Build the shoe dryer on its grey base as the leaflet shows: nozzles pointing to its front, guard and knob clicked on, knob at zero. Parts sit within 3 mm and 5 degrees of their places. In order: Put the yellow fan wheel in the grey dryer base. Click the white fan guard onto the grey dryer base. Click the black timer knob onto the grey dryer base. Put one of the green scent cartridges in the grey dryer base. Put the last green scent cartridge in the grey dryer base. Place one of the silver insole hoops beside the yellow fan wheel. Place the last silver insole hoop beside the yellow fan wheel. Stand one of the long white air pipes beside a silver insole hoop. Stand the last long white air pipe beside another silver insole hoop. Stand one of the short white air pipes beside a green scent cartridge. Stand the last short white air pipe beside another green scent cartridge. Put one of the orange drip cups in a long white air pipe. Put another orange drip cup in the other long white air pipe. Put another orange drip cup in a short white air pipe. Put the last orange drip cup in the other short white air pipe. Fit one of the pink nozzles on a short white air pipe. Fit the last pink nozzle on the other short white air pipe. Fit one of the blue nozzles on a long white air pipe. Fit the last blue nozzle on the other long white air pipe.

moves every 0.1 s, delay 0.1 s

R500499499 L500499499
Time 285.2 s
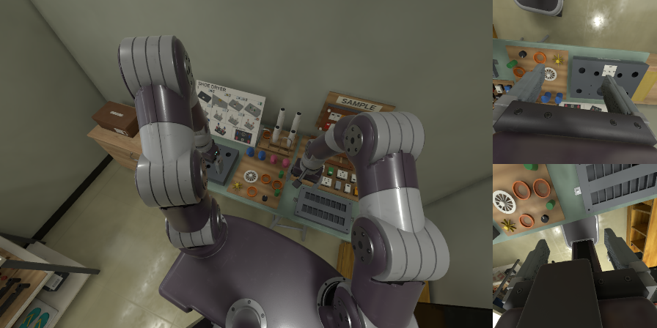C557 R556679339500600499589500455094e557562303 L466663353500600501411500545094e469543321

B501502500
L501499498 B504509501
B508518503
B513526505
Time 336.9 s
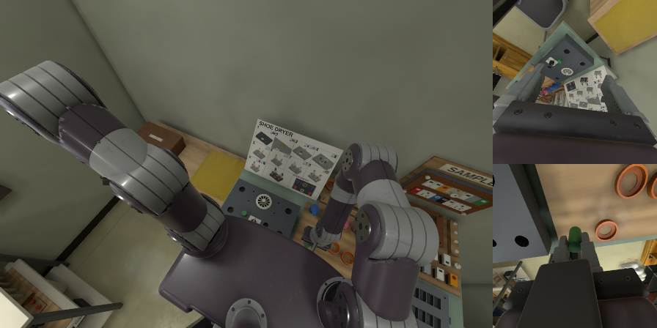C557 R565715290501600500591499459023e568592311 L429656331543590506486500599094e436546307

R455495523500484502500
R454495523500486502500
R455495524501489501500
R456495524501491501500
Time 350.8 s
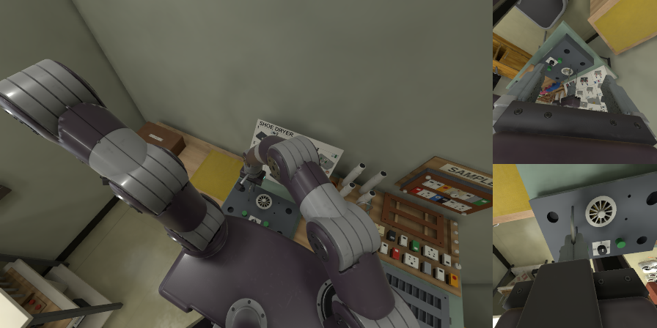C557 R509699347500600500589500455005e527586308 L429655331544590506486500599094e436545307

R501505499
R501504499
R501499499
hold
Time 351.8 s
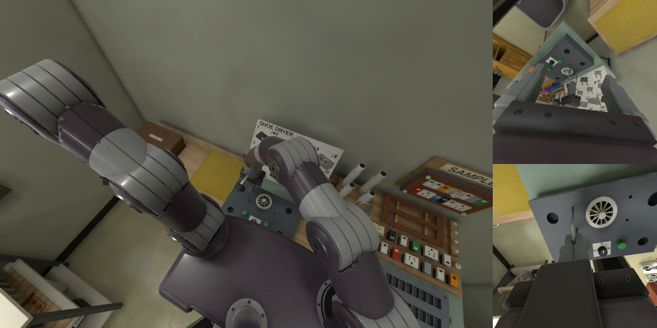C557 R509700347500600500589500455005e527587309 L429655331544590506486500599094e436545307

R500499499
hold
hold
hold
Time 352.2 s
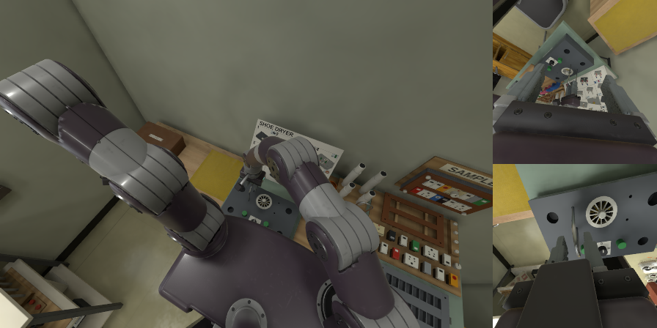C557 R509700347500600500589500455030e527587309 L429655331544590506486500599094e436545307

hold
hold
hold
hold
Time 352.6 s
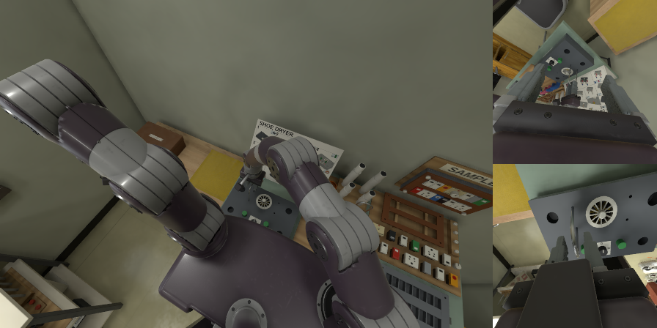C557 R509700347500600500589500455030e527587309 L429655331544590506486500599094e436545307

hold
R502486499
R506472498500499501500
R515464497500495500500
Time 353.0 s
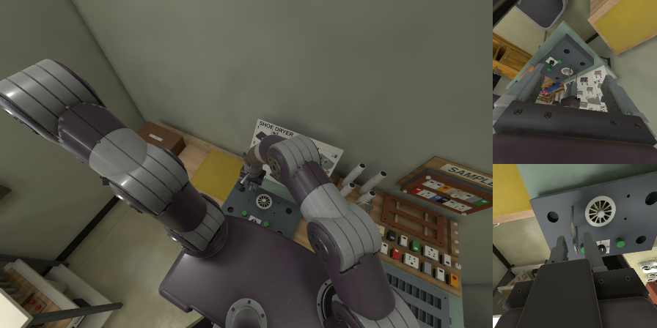C557 R510696347500600500589500455030e527585308 L429656331544590506486500599094e437546307

R525462495500490500510
R535465493500486500500
R543472493500484499500
R547478493499482499500
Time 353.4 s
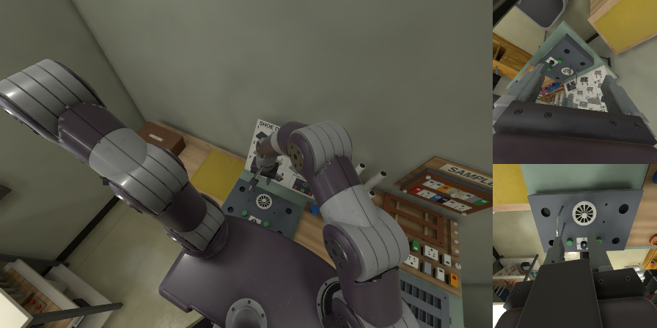C557 R522681345499600501596501471040e535570304 L429655331544590506486500599094e436546307

R548484492499482499500
R550486491499482499500
R552486491500482499500
R552486491500482499500
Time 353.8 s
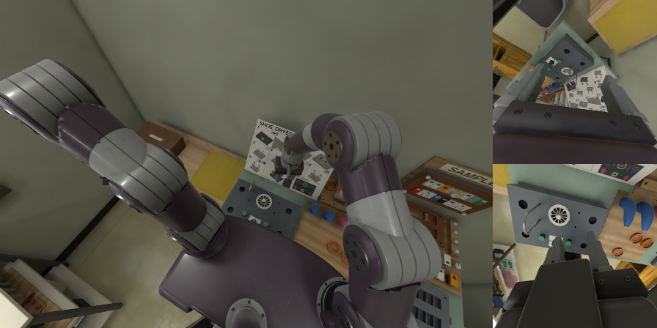C557 R542674342499600500600501498040e548561301 L429656331544590506486500599094e436546307

R552487491500482499500
R553487491499483499500
R553488491499483498500
R553491490500483498500
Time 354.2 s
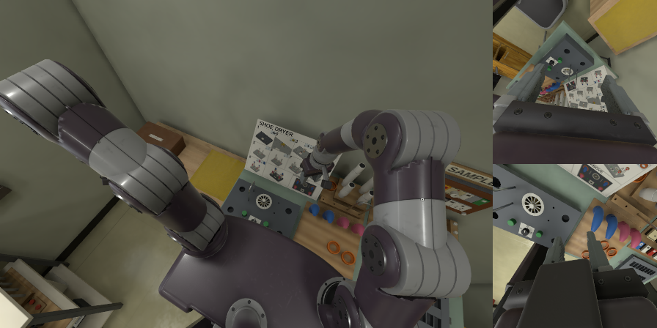C557 R564668338499600500597501524040e561555297 L429655331544590506486500599094e436546307

R554493490500483499500
R554497490500482499500
R554501491500482499500
R553506491500482499500
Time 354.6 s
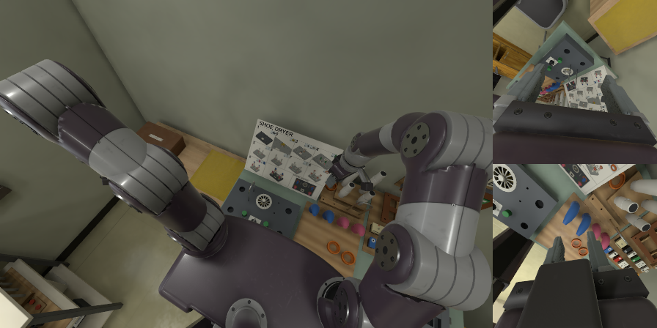C557 R587666335499600501587501549040e573554293 L429655331544590506486500599094e436546307

R552511491500483498500
R550517491500483498500
R549523492500483499500
R546528492500483499500
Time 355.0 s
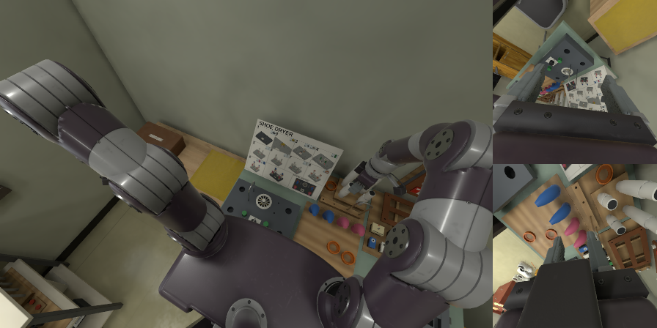C557 R609672331499600500571500570040e586559293 L429655331544590506486500599094e436546307

R544532492500484498500
R541533492500485498500
R537533493500486499500
R526529495501490499500
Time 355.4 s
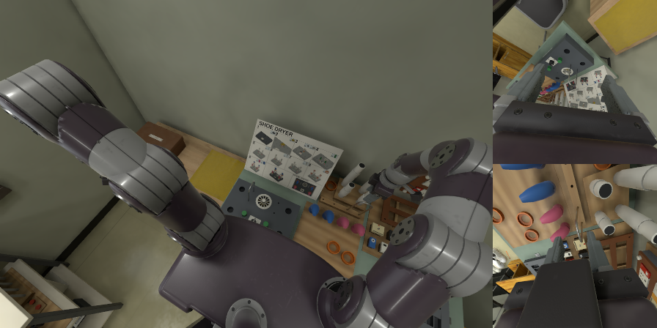C557 R626686329499600500553501585040e599572295 L429655331544590506486500599094e435546307

R515525496501494499500
R506514498
hold
hold
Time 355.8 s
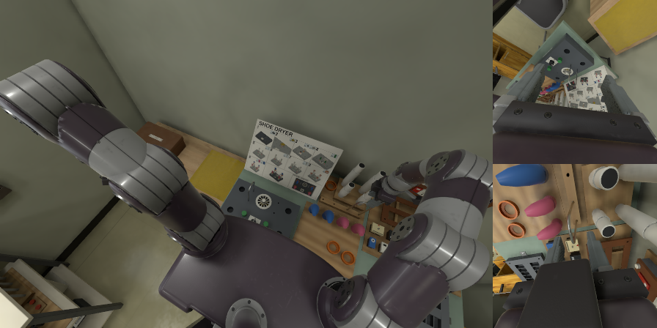C557 R632695328499600500546500589040e605582296 L429655331543590506486500599094e435546307

hold
hold
R499508498
R497515497
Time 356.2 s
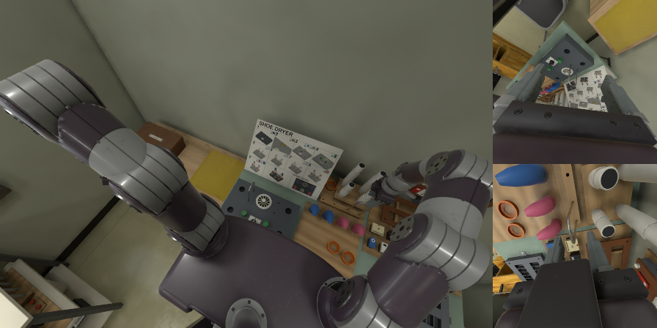C557 R632695328500600500546500589040e605582296 L429655331544590506486500599094e436546307

R499517499
R501517501
R501514501
R501510501
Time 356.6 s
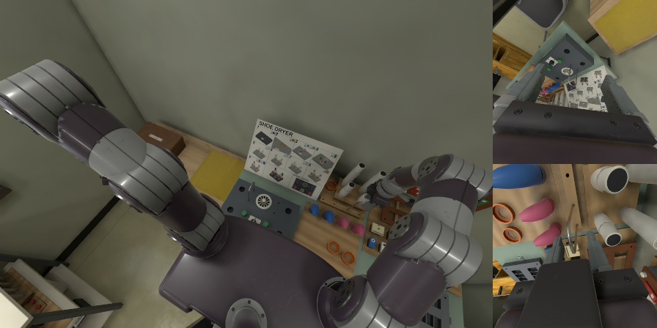C557 R632703328500600500546500589040e606588297 L429655331543590506486500599094e435546307

R501505500
hold
hold
R500499499500500500460
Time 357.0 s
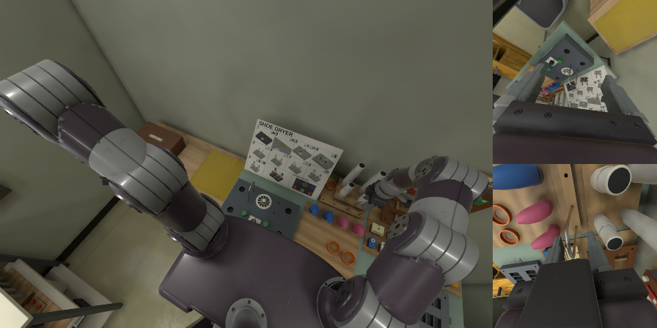C557 R632705328500600500546500589040e607590298 L429655331543590506486500599094e435546307

hold
hold
hold
hold
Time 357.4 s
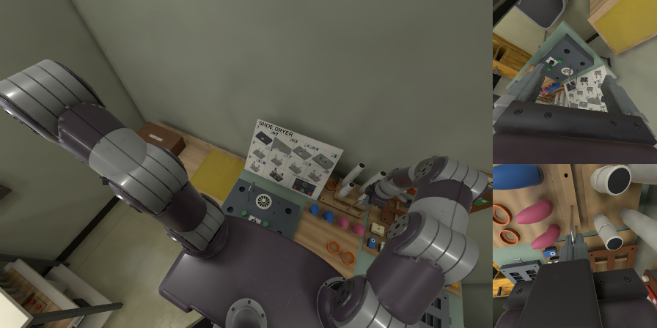C557 R632705328500600500546500589005e607590298 L429655331543590506486500599094e435546307

hold
R500486499
R499473499500501500500
R494468499500503500500
R487470499500507500500
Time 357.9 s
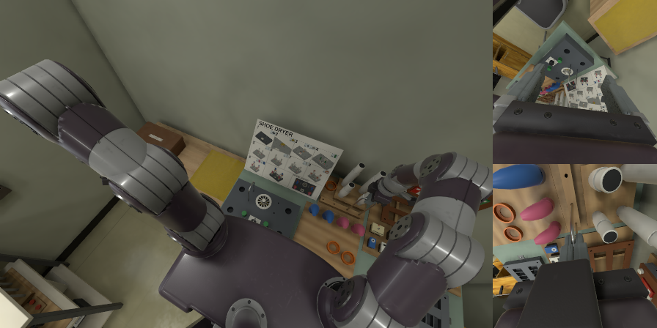C557 R631698328500600500547500588005e605586297 L429655331543590506486500599094e435546307

R479474500500512500500
R472479500500515501500
R468482500500517501500
R466482500500518501500
